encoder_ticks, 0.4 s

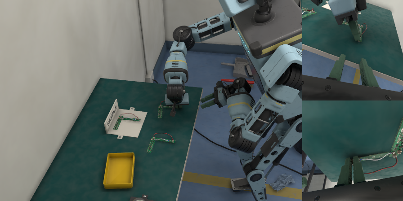R joints 96 6 -105 80 -101 101 -3, 430 -79 20, -13 -47 -87, 98 -17 -5, 6. L joints 51 10 -99 119 -32 -102 -97, 310 -50 42, 85 -16 -50, -18 -98 0, 34. Torso joints 457. Base. Camera 605 1305 1289, -2 -75 -66, -99 10 -8
3135,2114,856,2954,904,3200,2011,6,2625,2158,917,3402,1679,885,940,34,457,0,0,2048

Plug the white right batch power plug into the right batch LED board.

3134,2116,855,2956,904,3199,2012,16,2625,2157,917,3402,1679,885,940,34,457,0,0,2048
